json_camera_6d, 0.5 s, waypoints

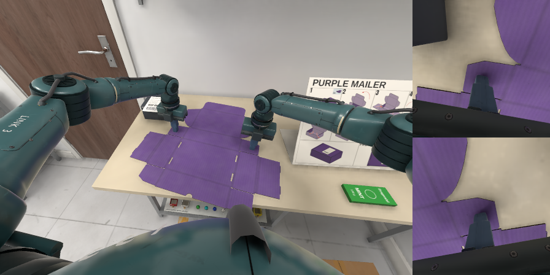R 184 35 645, -1 70 72, 95 23 -21, 0. L -135 -38 716, 0 69 72, 95 22 -20, 0. Base. Head 11 46. Camera 503, 0 -69 -72
{"right": {"position": [0.184, 0.035, 0.645], "rotation": [0.308, -0.682, 0.664, 0.951, 0.226, -0.210], "gripper": 0.000}, "left": {"position": [-0.135, -0.038, 0.716], "rotation": [0.300, -0.688, 0.661, 0.954, 0.220, -0.204], "gripper": 0.000}, "base": [0.000, 0.000, 0.000], "head": [0.187, 0.803]}

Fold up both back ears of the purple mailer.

{"right": {"position": [0.176, 0.031, 0.658], "rotation": [0.216, -0.703, 0.678, 0.976, 0.161, -0.144], "gripper": 0.000}, "left": {"position": [-0.150, -0.022, 0.709], "rotation": [0.215, -0.701, 0.680, 0.977, 0.158, -0.146], "gripper": 0.000}, "base": [0.000, 0.000, -0.001], "head": [0.186, 0.800]}
